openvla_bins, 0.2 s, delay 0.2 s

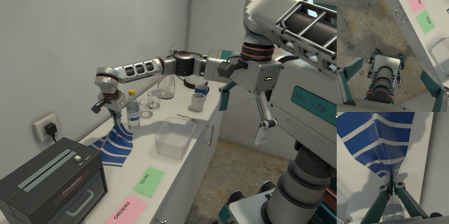R -240 45 975, -4 65 76, -93 -31 22, 2. L 182 34 538, -3 85 53, -34 -51 79, 144. Camera 656, 3 -85 -53

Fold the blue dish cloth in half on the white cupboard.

145 136 132 128 147 147 1 128 128 128 128 128 128 255
